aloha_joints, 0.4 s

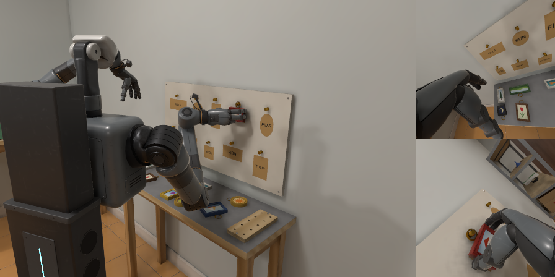R joints 30 11 -14 108 -69 -95 139, 578 -317 391, 89 -45 0, -45 -89 0, 74, tips 16 2 124, 28 93 125, 6 93 125, -14 43 57. L joints 86 77 -39 103 -95 99 -136, 503 169 435, 0 0 -100, -100 0 0, 96, tips 17 13 122, 29 -106 123, 6 -107 125, -18 -107 121. Torso joints 536. Base. Camera -608 -586 596, 92 30 -26, 32 -95 2
[1.495, 1.347, -0.679, 1.797, -1.666, 1.721, -2.366, 1.00, 0.017, 0.013, 0.122, 0.029, -0.106, 0.123, 0.006, -0.107, 0.125, -0.018, -0.107, 0.121, 0.522, 0.195, -0.240, 1.878, -1.213, -1.653, 2.422, 0.77, 0.016, 0.002, 0.124, 0.028, 0.093, 0.125, 0.006, 0.093, 0.125, -0.014, 0.043, 0.057, 0.536, 0.000, 0.000, 0.000]

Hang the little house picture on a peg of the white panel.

[1.497, 1.342, -0.682, 1.793, -1.668, 1.722, -2.366, 1.00, 0.017, 0.013, 0.122, 0.029, -0.106, 0.123, 0.006, -0.107, 0.125, -0.018, -0.107, 0.121, 0.522, 0.199, -0.230, 1.850, -1.204, -1.636, 2.444, 0.79, 0.016, 0.001, 0.124, 0.028, 0.094, 0.125, 0.006, 0.095, 0.125, -0.013, 0.043, 0.057, 0.536, 0.000, 0.000, 0.000]
